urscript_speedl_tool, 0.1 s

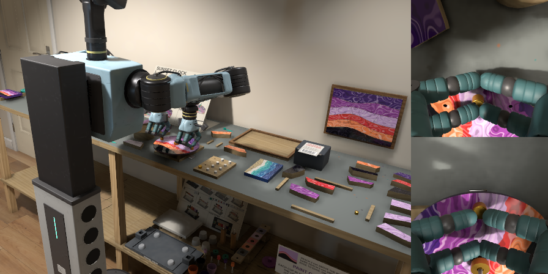R -51 609 1369, -2 100 -4, -56 -4 -83, 4, tips 19 -10 108, 19 11 109, -19 5 108, -19 -5 108. L -187 606 1465, 0 100 0, 56 0 83, 0, tips 19 7 108, 19 -6 109, -19 -7 108, -19 7 108. Base. Camera 649, 1 38 93, 100 -4 0

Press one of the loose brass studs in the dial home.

speedl(in_tool([0.000, 0.000, 0.000, 0.00, 0.00, 0.00]), a=5) # right
rq_move(255) # right
set_thumb([0.000, -0.019, 0.013]) # right
set_index([0.000, 0.025, 0.020]) # right
set_middle([0.000, 0.022, 0.019]) # right
set_ring([0.000, -0.022, 0.019]) # right
speedl(in_tool([-0.012, 0.008, -0.024, 0.00, 0.00, 0.00]), a=5) # left
rq_move(255) # left
set_thumb([0.000, 0.000, 0.000]) # left
set_index([0.000, 0.000, 0.000]) # left
set_middle([0.000, 0.000, 0.000]) # left
set_ring([0.000, 0.000, 0.000]) # left
set_base([0.000, 0.000, 0.00])
